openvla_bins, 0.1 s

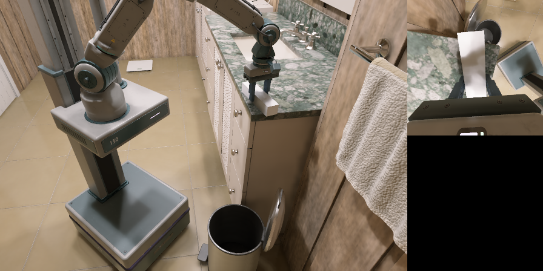R 197 -142 967, 3 78 62, -93 24 -26, 44. Camera 1386, -1 -78 -62

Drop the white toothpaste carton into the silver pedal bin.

128 128 128 128 128 128 98
